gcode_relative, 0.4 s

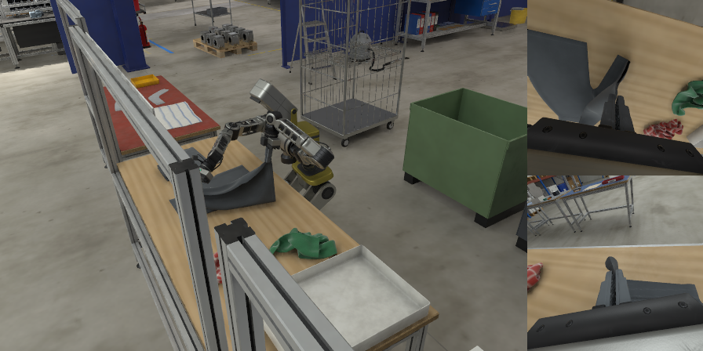R 658 198 933, 80 37 -47, 41 -91 -2, 5. L 275 272 1030, 22 2 -98, -8 100 0, 4. Base. Camera 926 1888 1977, -31 -80 -51, -92 39 -6

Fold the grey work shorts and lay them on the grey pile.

T1 G91 G1 X3.3 Y-15.3 Z-2.8 A0.6 B1.7 C-1.4 S0.0
T2 G91 G1 X3.4 Y-46.5 Z5.8 A-0.3 B1.7 C0.1 S6.0
